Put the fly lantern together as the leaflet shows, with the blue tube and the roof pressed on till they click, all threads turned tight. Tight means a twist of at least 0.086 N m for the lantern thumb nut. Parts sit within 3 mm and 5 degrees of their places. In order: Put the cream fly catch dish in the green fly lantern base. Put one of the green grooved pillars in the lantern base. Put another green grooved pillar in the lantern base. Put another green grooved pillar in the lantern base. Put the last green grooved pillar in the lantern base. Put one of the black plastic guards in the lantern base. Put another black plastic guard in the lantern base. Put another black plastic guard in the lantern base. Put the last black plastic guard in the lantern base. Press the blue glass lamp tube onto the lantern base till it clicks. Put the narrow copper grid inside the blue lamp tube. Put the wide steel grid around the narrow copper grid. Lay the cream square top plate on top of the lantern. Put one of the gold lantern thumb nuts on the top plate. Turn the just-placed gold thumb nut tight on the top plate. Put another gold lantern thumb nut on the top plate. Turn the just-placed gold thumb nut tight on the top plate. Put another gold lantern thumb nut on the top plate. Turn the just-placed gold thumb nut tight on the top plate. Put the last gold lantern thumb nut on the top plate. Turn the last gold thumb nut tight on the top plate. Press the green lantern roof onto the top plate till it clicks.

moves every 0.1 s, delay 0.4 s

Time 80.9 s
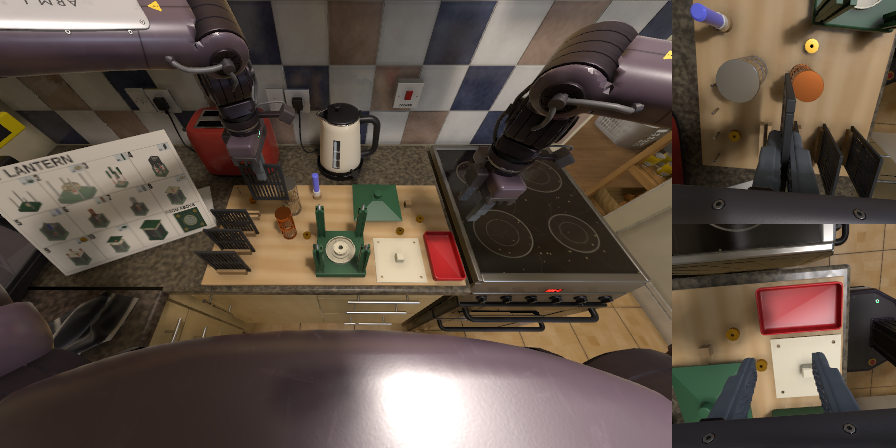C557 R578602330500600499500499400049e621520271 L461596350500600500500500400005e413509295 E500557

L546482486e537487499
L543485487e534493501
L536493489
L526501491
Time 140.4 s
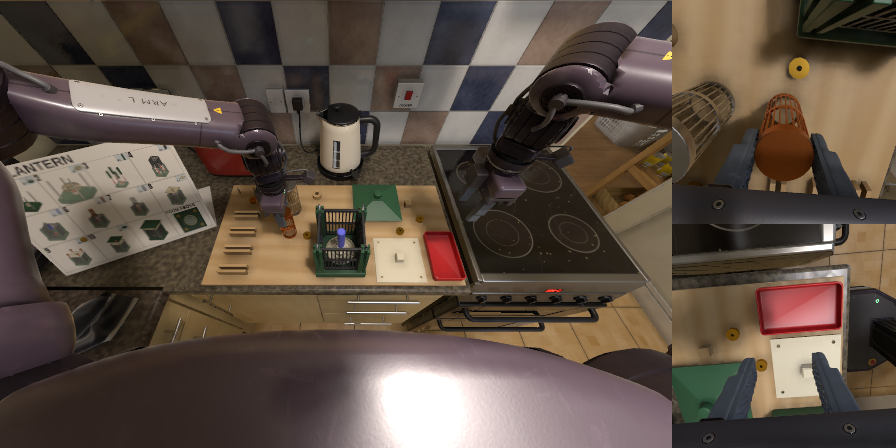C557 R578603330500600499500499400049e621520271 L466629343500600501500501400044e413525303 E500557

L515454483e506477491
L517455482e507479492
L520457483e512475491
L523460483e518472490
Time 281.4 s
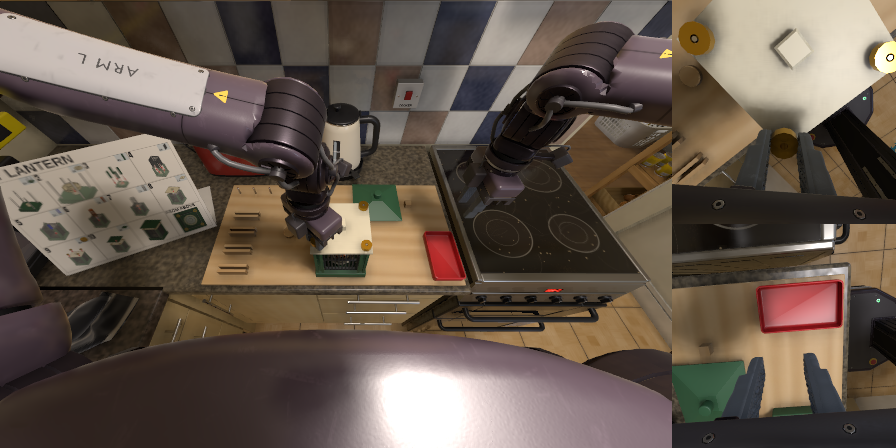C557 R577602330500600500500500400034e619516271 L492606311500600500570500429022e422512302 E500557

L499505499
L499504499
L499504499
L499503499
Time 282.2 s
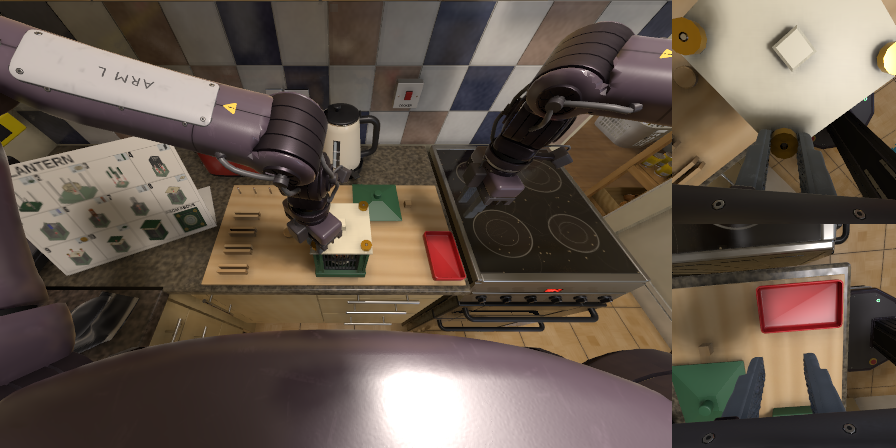C557 R577602330500600500500500400034e619517271 L492610311500600500570500429022e423514303 E500557

hold
hold
L499500499500513501500
L499500499500528501500
L499500499500539500500
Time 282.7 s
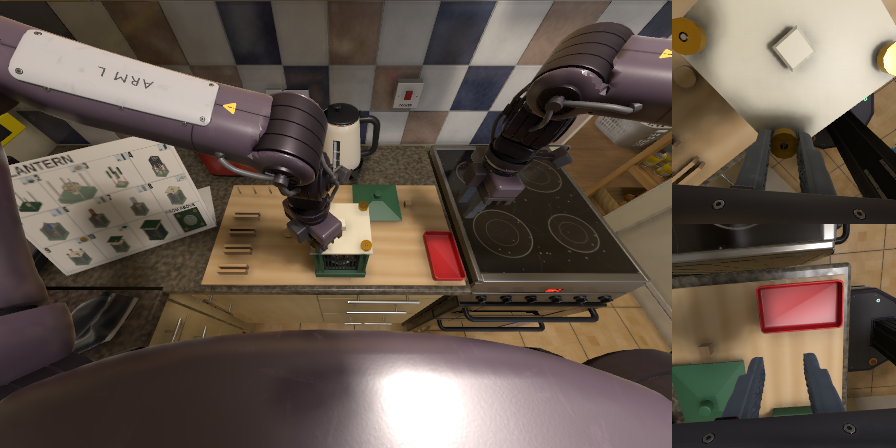C557 R577602330500600500500500400034e619516271 L492610311500600500570500429022e423514303 E500557

L499500499500546500500e504491496
L499500499501549500500
L499500499500550500500
L499500499500550500500e505490496
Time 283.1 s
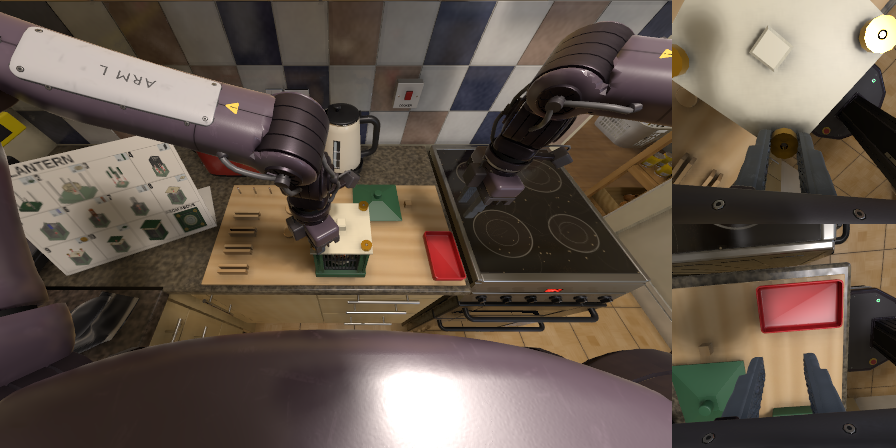C557 R577602330500600500500500400034e619516271 L492610311500600500547500412022e423513303 E500557

L499500498500550500500
L499500498500550500500
L499500498500550500500e505491495
L499500498500550500500
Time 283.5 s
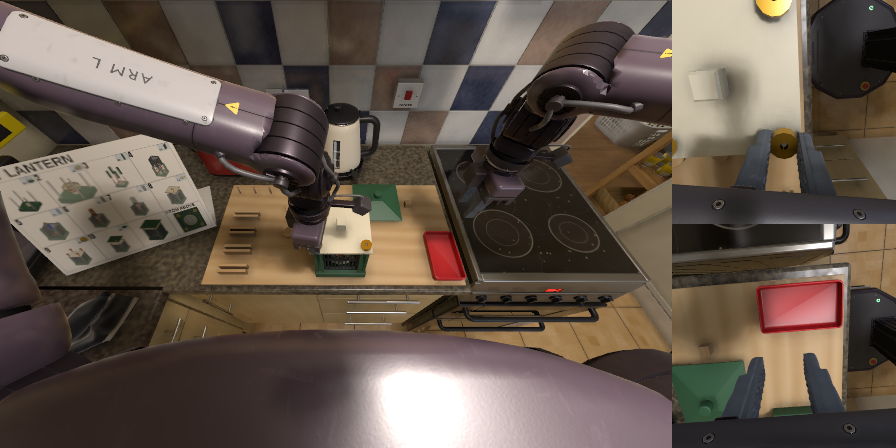C557 R577602330500600500500500400034e619517271 L492610311500600500475500403022e425509301 E500557

L499500498500550500500e506490495
L499500498500550500500
L499500498500550500500
L499500498500550500500e507491494
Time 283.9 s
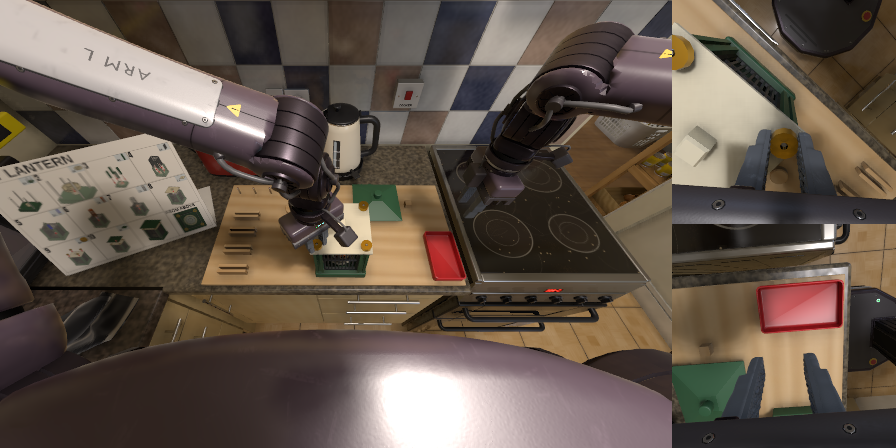C557 R577602330500600500500500400034e619516271 L492610311500600500415500448022e427505299 E500557

L499500498500550500500
L499500498500550500500
L499500498500550500500e509490494
L498500498500550500500
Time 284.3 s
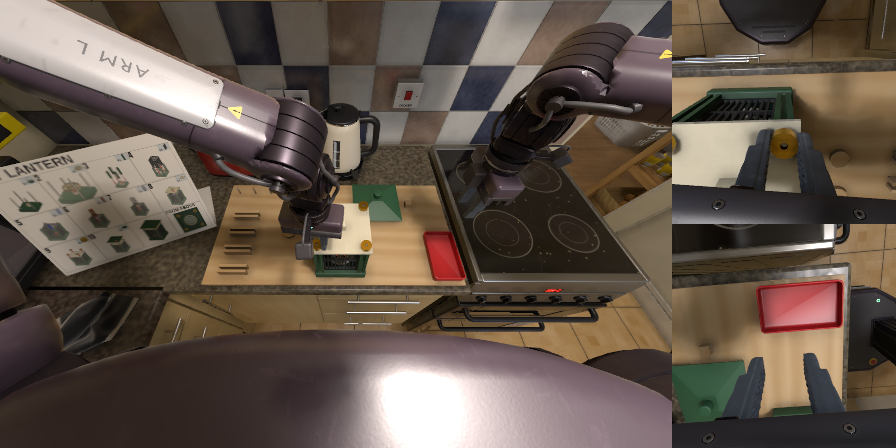C557 R577602330500600500500500400034e619516271 L492610311500600500402500522022e429501296 E500557

L498500498500550500500
L498500498500550500500e510492493
L498500498500550501500
L498500498500550501500
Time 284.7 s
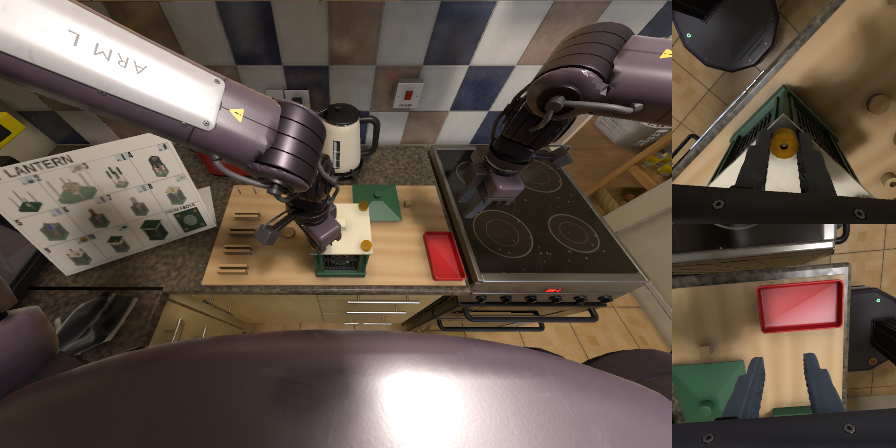C557 R577602330500600500500500400034e619517271 L492610311500600500445500583022e432496293 E500557

L498500499500550500500
L498500499500550500500e505498499
L498500499500550500500
L498500499500550500500
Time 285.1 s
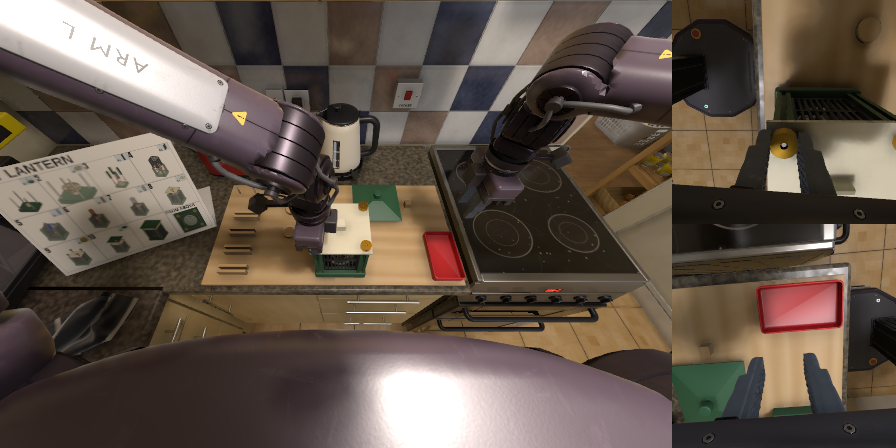C557 R577602330500600500500500400034e619516271 L492610311500600500518500598022e436492290 E500557

L499500499500549500512
L499500499500542500500
L499500499500531500500
L499500499500505500500
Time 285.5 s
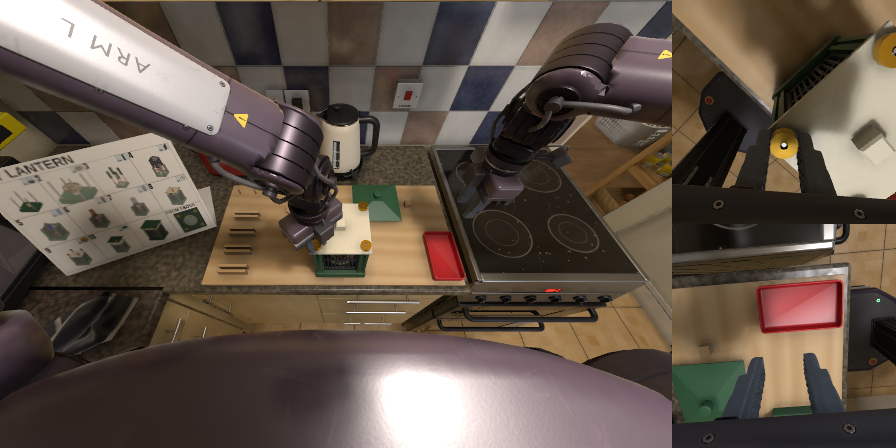C557 R577603330500600500500500400034e619517272 L492611311500600500582500558022e438490288 E500557

L499500499500479500500
L499500499500461500500
L499499499501452500500
L499499499500448500500e492509508
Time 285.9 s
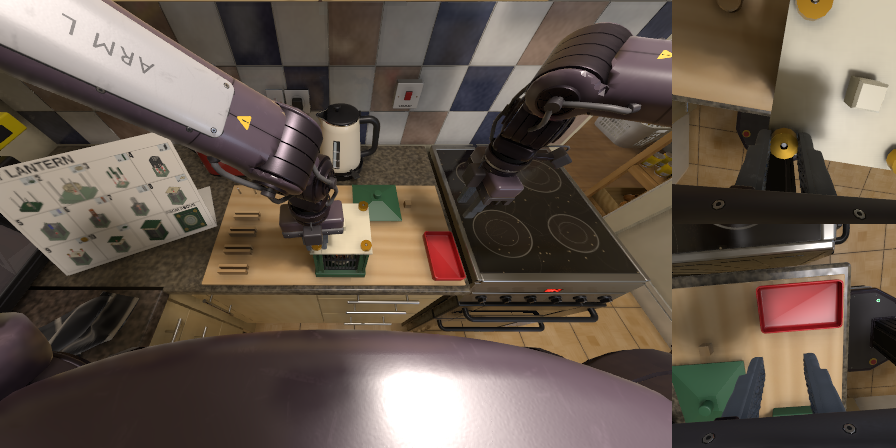C557 R577603330500600500500500400034e619517272 L492611311500600500600500508028e441487285 E500557

L499499499500447500500
L499499499500447500500
L499499499500448500500
L499500499500448500500e494510509
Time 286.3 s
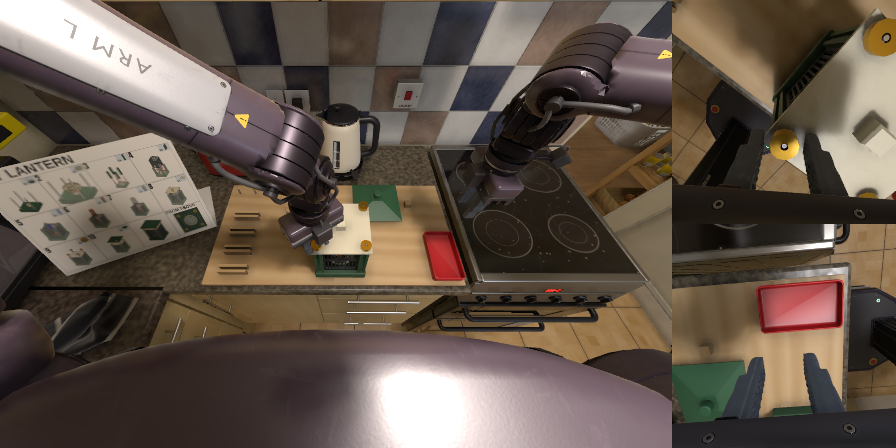C557 R577603330500600500500500400034e619516271 L492611311500600500577500564034e438490288 E500557

L499500499501447500500
L499500498501447500500
L499500498500447500500
L499499499500448500500e495510507
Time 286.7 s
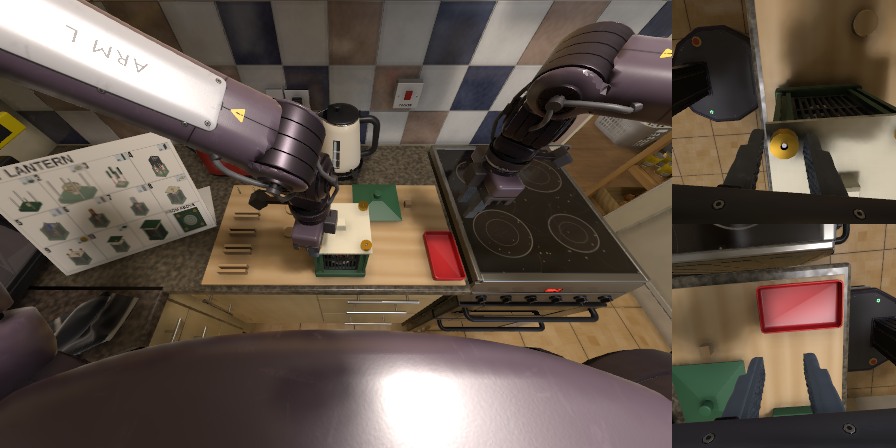C557 R577602330500600500500500400034e619516271 L492610311500600500507500600034e434494292 E500557

L499499499500448500500
L499500499500447500500e495510507
L499500498500447500500
L499499499501448500500
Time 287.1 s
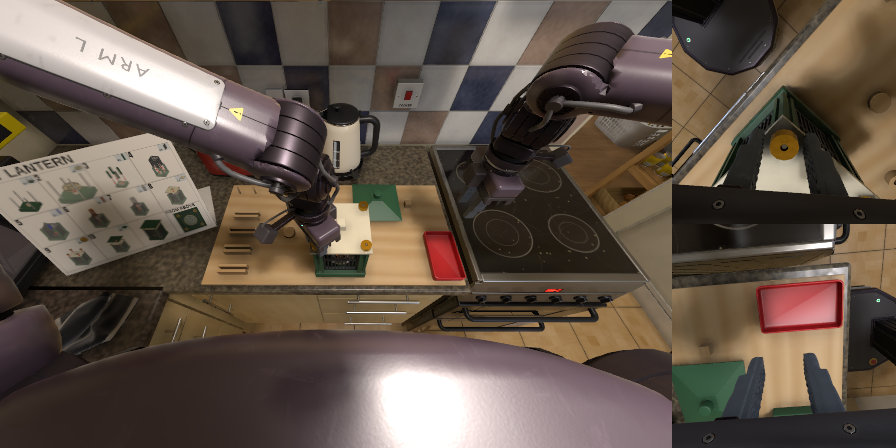C557 R577602330500600500500500400034e619516271 L492610311500600500432500573034e430499295 E500557

L499500499501448500500e496510506
L499500498500447500500
L499499498500447500500
L499499499500448500500e497509505
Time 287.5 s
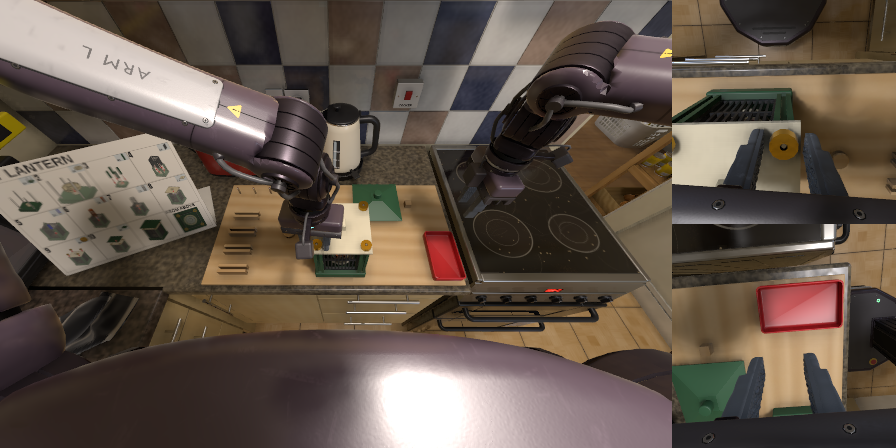C557 R577602330500600500500500400034e619516271 L492610311500600500400500502034e428503298 E500557

L499500500500448500500
L499500499500447500500
L499500498500447500500e497509505
L499499499501448500500
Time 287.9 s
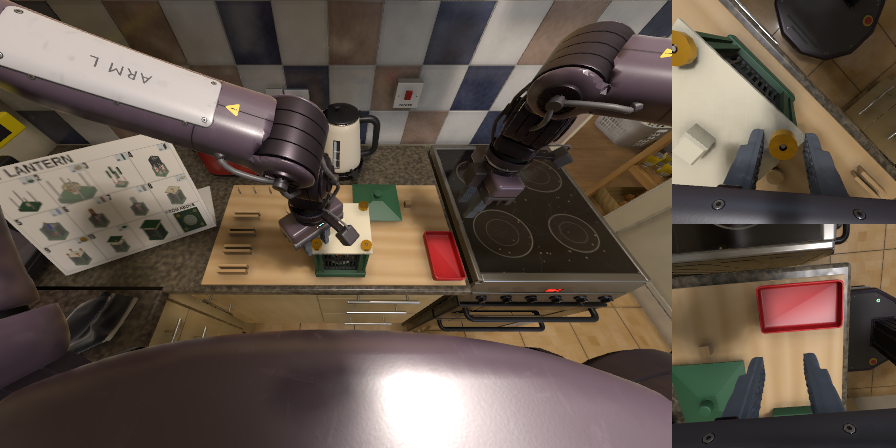C557 R577602330500600500500500400034e619516271 L492610311500600500430500429034e425508301 E500557

L499499499501449500485
L499500499500456500500e498509504
L499500498500467500500
L499499498500482500500
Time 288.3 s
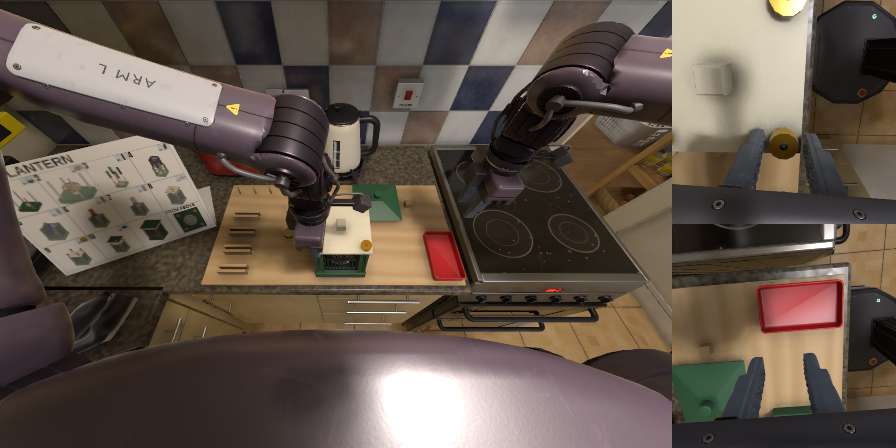C557 R577602330500600500500500400034e619517271 L492610311500600500502500400034e424512303 E500557

L499499499500494499500
L499499499500499499492
hold
hold
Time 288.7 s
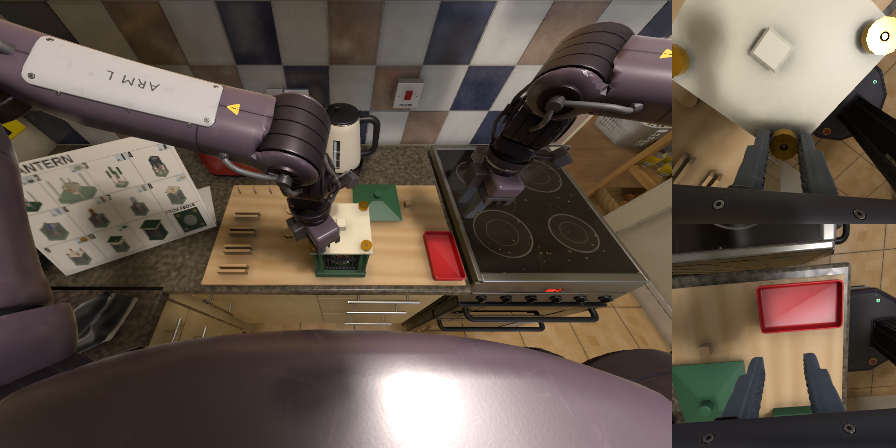C557 R577602330500600500500500400034e619516271 L492610311499600500558501418024e423515304 E500557

hold
L499499498500514500500
L499499498500528500500e503493498
L499499498500540500500
L499499499500548500500
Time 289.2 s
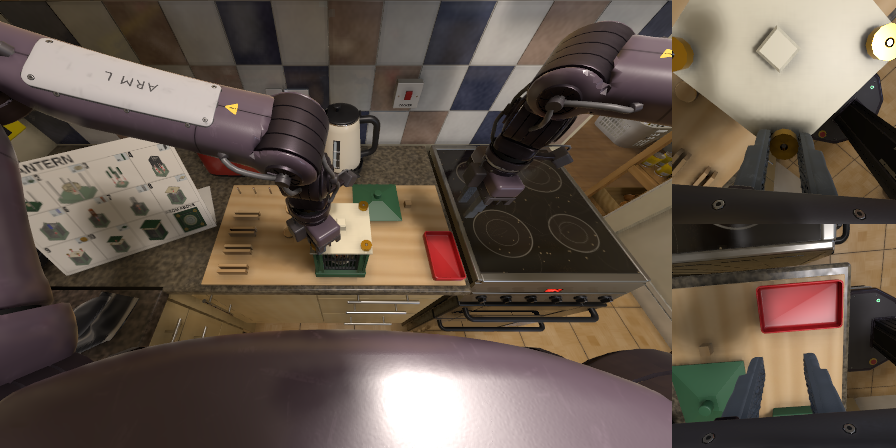C557 R577602330500600500500500400034e619516271 L492610311500600500559500420023e422516304 E500557

L499499499500552500500e505489495
L499500499500553500500
L499499499500553500500
L499499499500552500500
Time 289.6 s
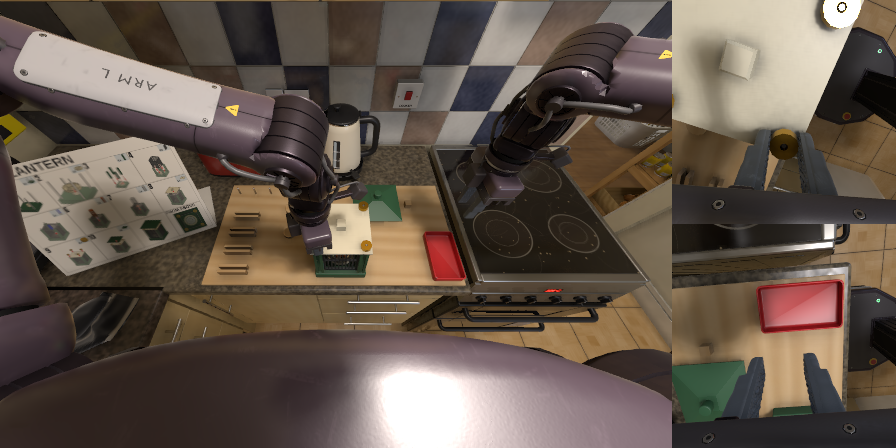C557 R577603330500600500500500400034e619517271 L492611311500600500516500401023e423514303 E500557

L499499499500552500500e506489495
L499500499500553500500
L499500499501553500500
L499500499501552500500e507490495
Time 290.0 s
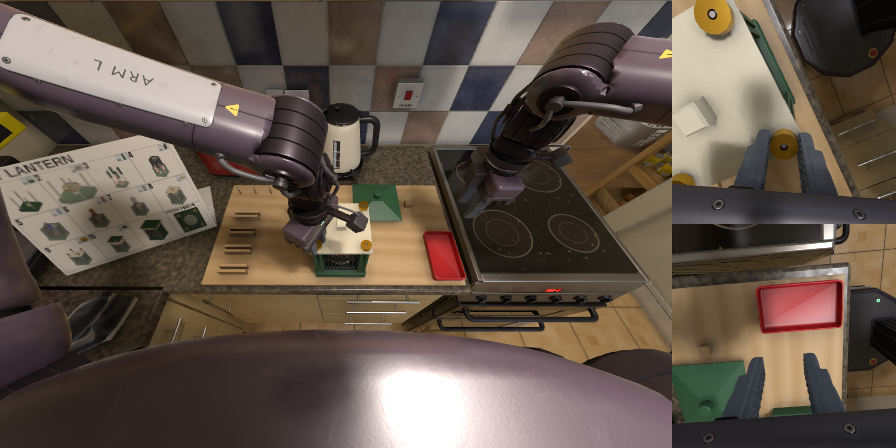C557 R577602330500600500500500400034e619517271 L492611311500600500440500420023e424510301 E500557

L499500499500553500500
L499500499500553500500
L499500499500552500500e508490494
L499500499500553500500
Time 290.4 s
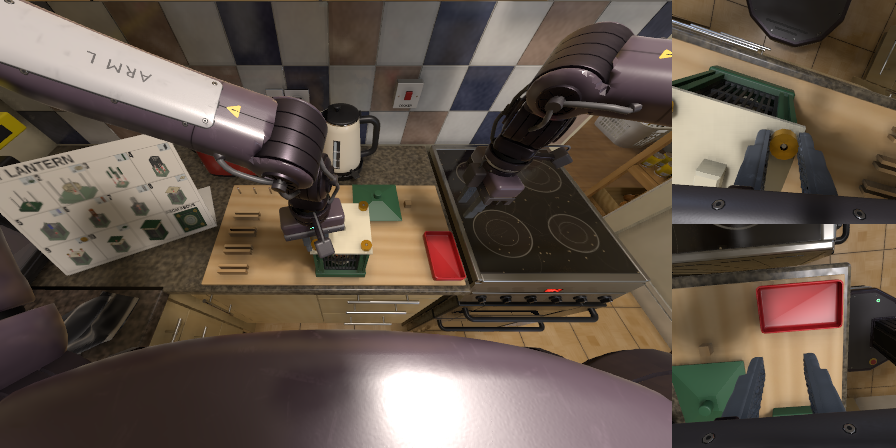C557 R577602330500600500500500400034e619517271 L492611311500600500401500488023e426505299 E500557

L499500499501553500500
L499500499501552500500
L499500499500553500500e510489492
L499500499500553500500
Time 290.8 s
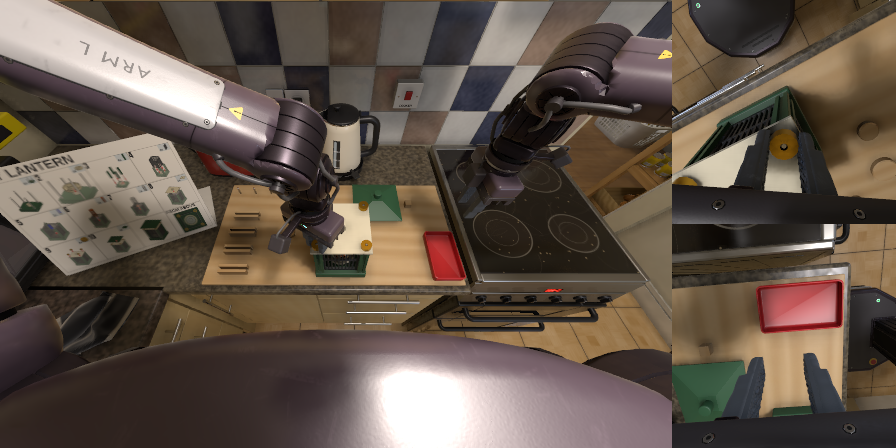C557 R577603330500600500500500400034e619517272 L492611311500600500423500564023e429500297 E500557

L499500499500552500500
L499500498500552500500
L499500498500553500500e511490492
L499500498500553500500
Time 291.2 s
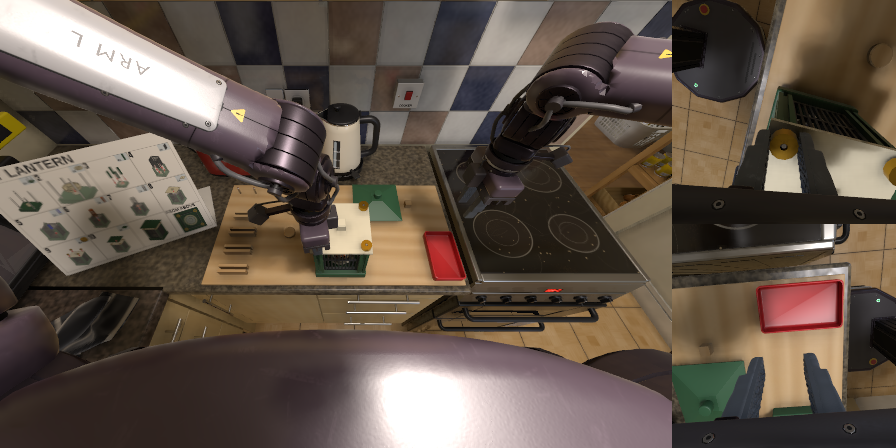C557 R577602330500600500500500400034e619516271 L492611311500600500493500600023e433496293 E500557

L499500498500553500500
L499500498500551500510
L499500498500543500500
L499500498500531500500e509495494
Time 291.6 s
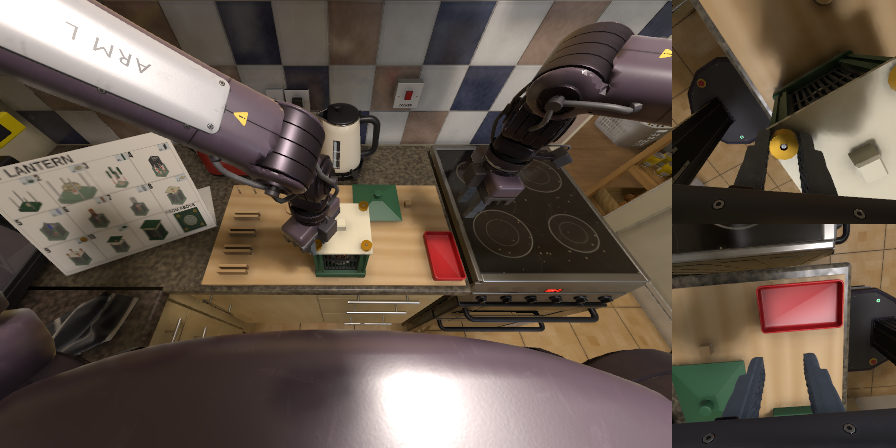C557 R577602330500600500500500400034e619516271 L492611311500600500567500574023e437491289 E500557

L499499499501505500500
L499499500501479500500
L498500499500461500500
L498499499500452500500
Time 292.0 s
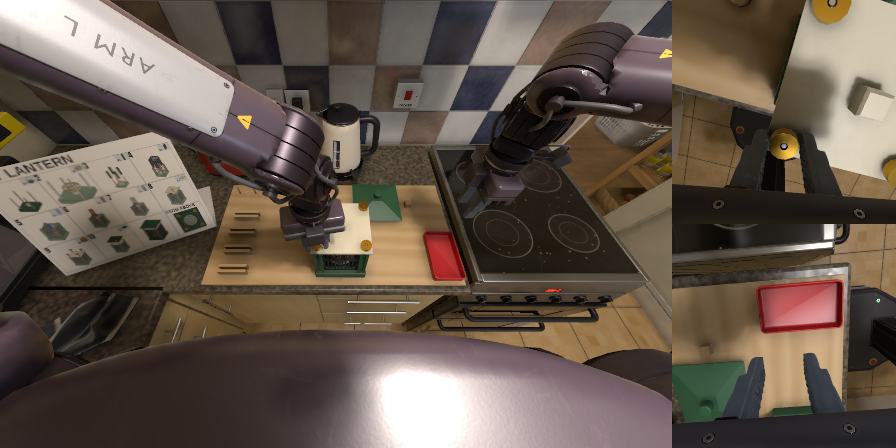C557 R577602330500600500500500400034e619516271 L492611310500600500599500513033e440488286 E500557

L499499499500448500500e491509510
L499499499500447499500
L499500499501447500500
L499500499500448500500e494509509
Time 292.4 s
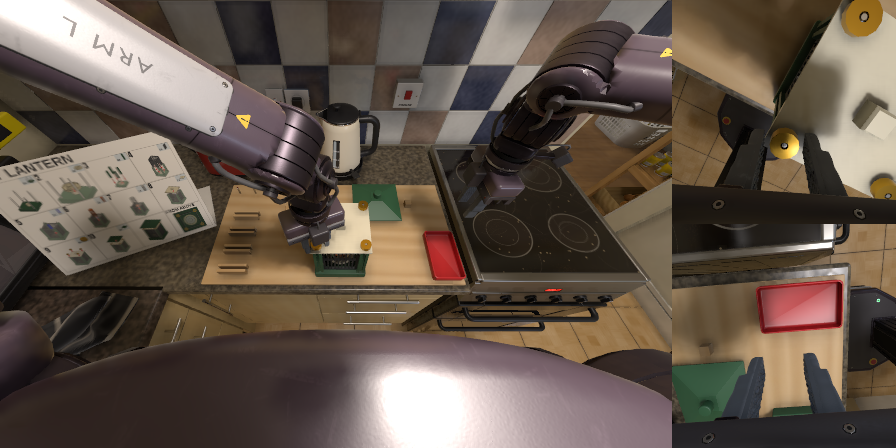C557 R577602330500600500500500400034e619516272 L492610311499600500588501548033e439489287 E500557

L500499499500448500500
L499499499500447500500
L499500499501447500500
L498500499501447500500e494510507
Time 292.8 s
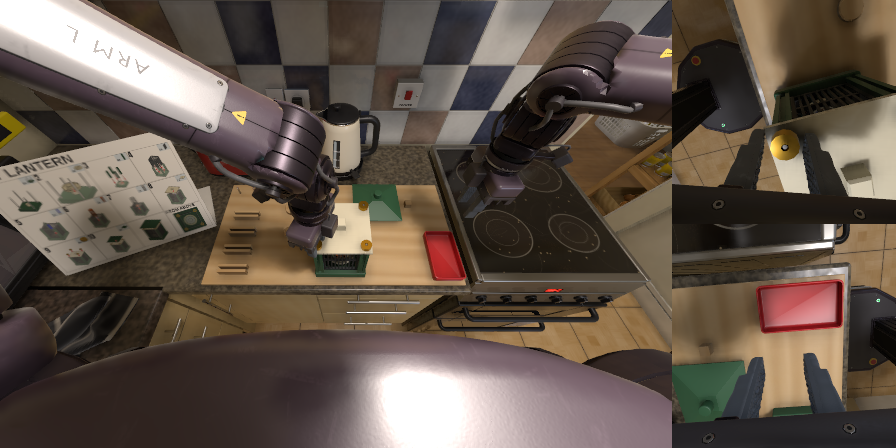C557 R577602330500600500500500400034e619516271 L492611311500600500526500596033e435493291 E500557

L499500499500448500500
L499499498500448500500
L499499498500447500500e495510507
L499500498500447500500
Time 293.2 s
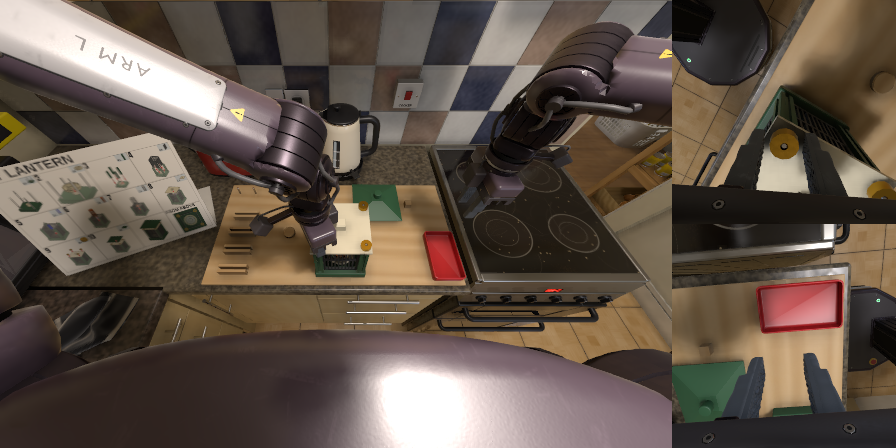C557 R577602330500600500500500400034e619516271 L492611311500600500448500586033e431498295 E500557

L499500499501447500500
L499500499501448500500e496510506
L499499499500448500500
L499499499500447500500
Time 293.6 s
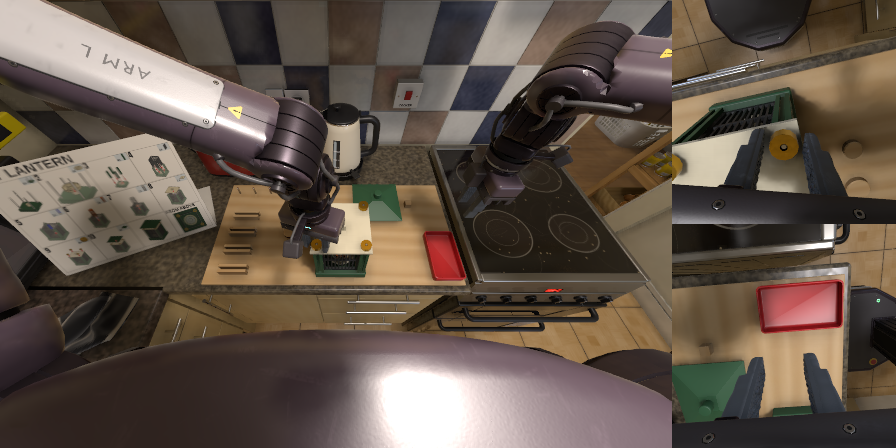C557 R577602330500600500500500400034e619516271 L492611311500600500402500522033e428502297 E500557

L499500499500447500500e496509505
L499500499500448500500
L499499499500448500500
L499499499500447500500e497509505
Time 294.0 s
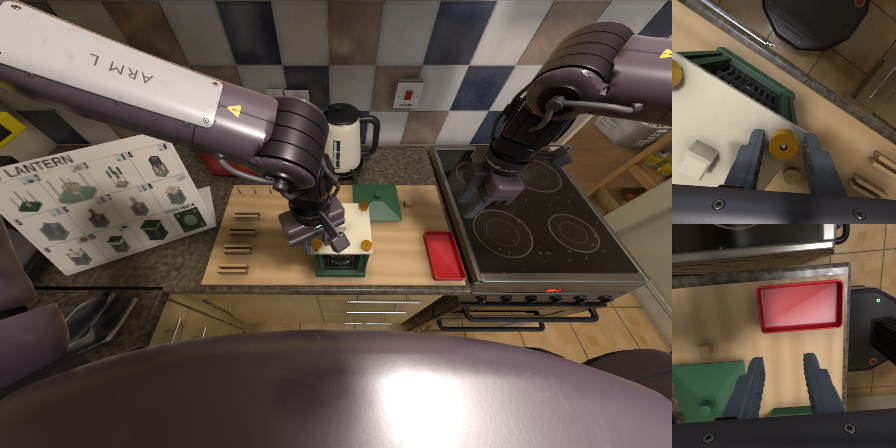C557 R577602330500600500500500400034e619516271 L492610311500600500417500445033e426507300 E500557

L499500499501447500500
L499500498501449500485
L498500498500457500500e497508503
L499499499500467500500
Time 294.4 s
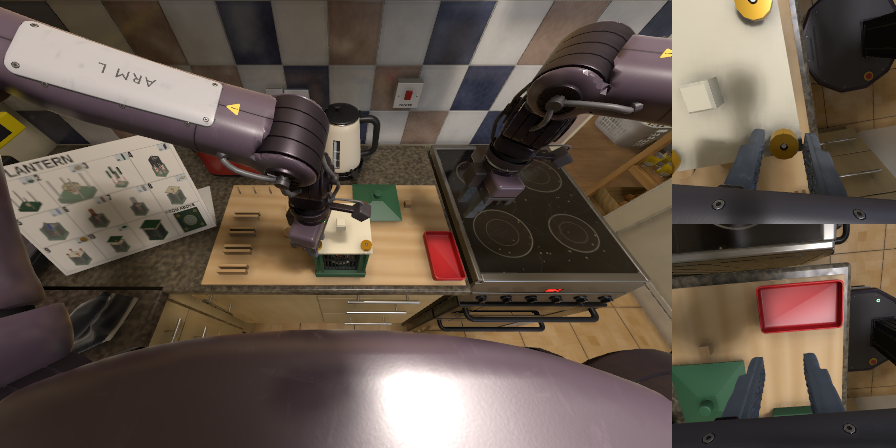C557 R577602330500600500500500400034e619516271 L492610311500600500482500402033e424511302 E500557

L499499499500481500500
hold
hold
hold
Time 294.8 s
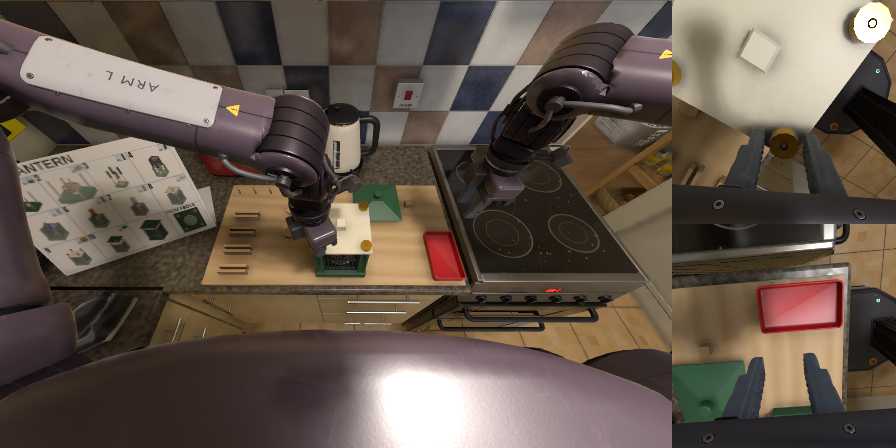C557 R577602330500600500500500400034e619516271 L492611311499600500550500414032e423515304 E500557

L499500499500500500495
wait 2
L499500499500514500500
L499500499500529500500
L499500499500540500500e502492497
L499500499500548500500
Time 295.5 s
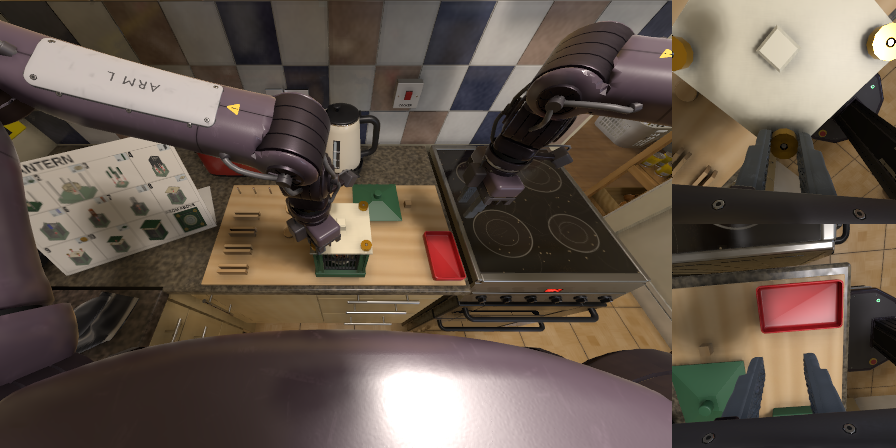C557 R577602330500600500500500400034e619516271 L492610311499600500560500420022e423516304 E500557

L499500499500552500500e503490496
L499500499500552500500
L499500499500552500500
L499500499500553500500e505490496
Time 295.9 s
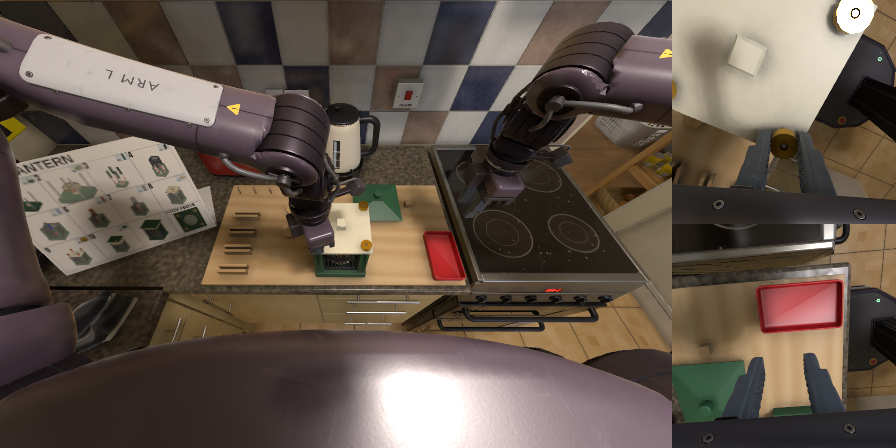C557 R577602330500600500500500400034e619516271 L492610311500600500525500403022e423514304 E500557

L499500498500553500500
L499500498500553500500
L499500498500553500500e506490495
L499500498500552500500
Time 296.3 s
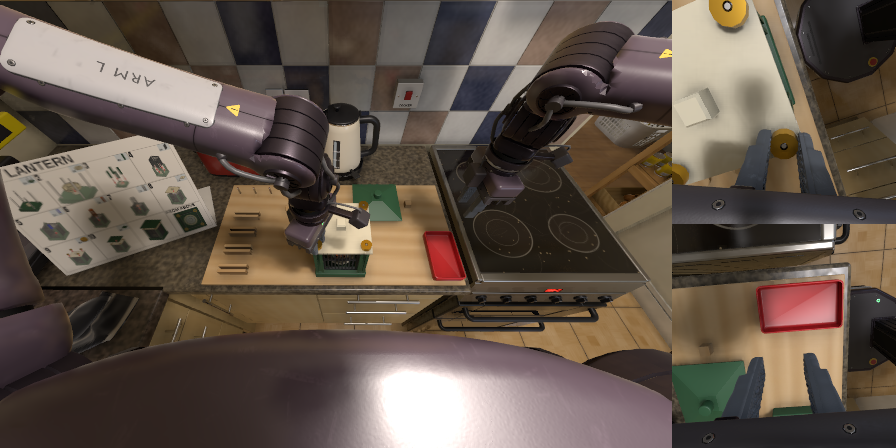C557 R577602330500600500500500400034e619516271 L492611311500600500448500414022e425510302 E500557

L499500498500552500500
L499500499500553501500e508490494
L499500499500553501500
L499500499500553500500
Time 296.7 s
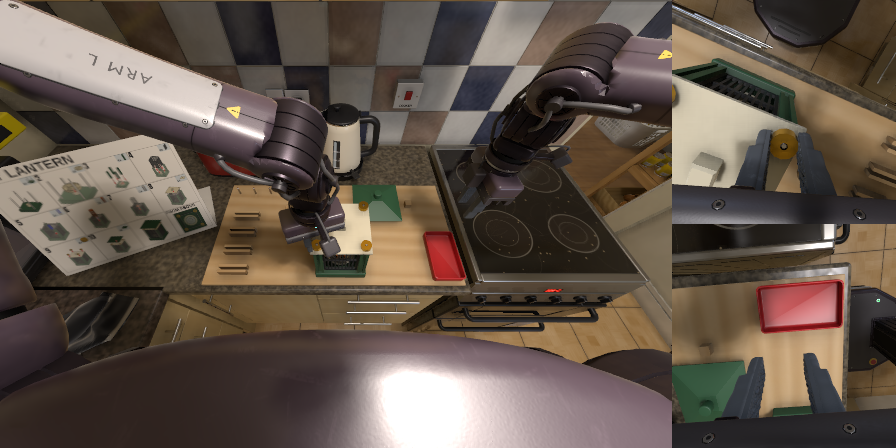C557 R577603330500600500500500400034e619517271 L492611311500600500402500479022e427505299 E500557

L499500499500553500500e509489494
L499500498500553500500
L499500498500552500500
L499500498500552500500e509490493
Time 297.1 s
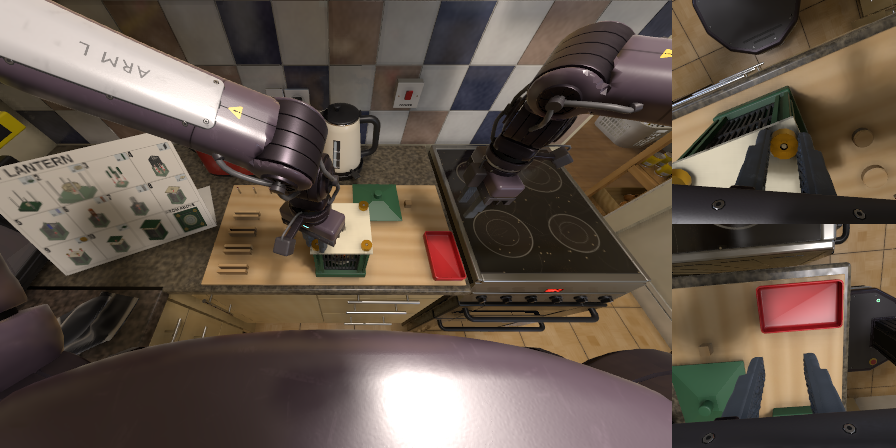C557 R577602330500600500500500400034e619516271 L492610311500600500417500556022e429501297 E500557

L499500498500553500500
L499500498500553500500
L499500499500552500500
L499500499500552500500e512491492
